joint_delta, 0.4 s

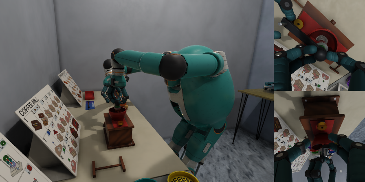R joints 82 48 -50 96 95 -68 -121, 516 2 176, 1 61 -79, -100 0 0, 38, tips 0 -28 145, 12 27 146, -12 27 147. L joints 99 52 -65 99 -91 92 -165, 507 100 187, 4 -4 -100, -60 80 -6, 16, tips 0 20 130, 12 -12 131, -12 -13 131. Torso joints 428. Base. Camera 632 866 442, -28 -93 -24, -96 28 2

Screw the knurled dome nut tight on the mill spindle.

Rt500501500i500500500m500500500 L502499500503496504610509t500505500i500496500m500495500 B500500500
